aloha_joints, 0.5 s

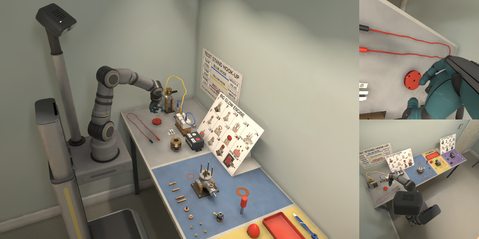R joints -39 12 -20 114 -147 -46 31, 436 182 151, 60 -1 -80, -61 64 -46, 15, tips 14 20 90, 14 59 92, 5 36 62. Torso joints 575. Base. Camera -76 -1192 1108, 35 75 -57, 91 -41 2
[-0.672, 0.206, -0.347, 1.986, -2.567, -0.801, 0.539, 0.19, 0.014, 0.020, 0.090, 0.014, 0.059, 0.092, 0.005, 0.036, 0.062, 0.575, 0.000, 0.000, 0.000]

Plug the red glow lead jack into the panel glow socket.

[-0.650, 0.443, -0.345, 1.790, -2.718, -1.143, 0.479, 0.19, 0.013, 0.019, 0.091, 0.014, 0.059, 0.092, 0.005, 0.036, 0.062, 0.575, 0.000, 0.000, 0.000]
